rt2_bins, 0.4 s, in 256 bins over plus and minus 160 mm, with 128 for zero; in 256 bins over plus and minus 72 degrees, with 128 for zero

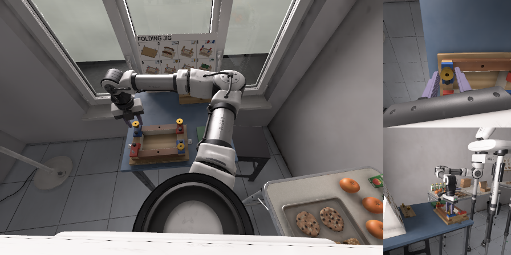R 633 263 94, -1 1 -100, 32 -95 -1, 37. Base. Head 1 55. Camera 242 2 626, 58 1 -82, 2 -100 0

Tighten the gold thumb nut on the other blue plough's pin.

0 129 128 128 127 128 214 169 128 128 128 128 128
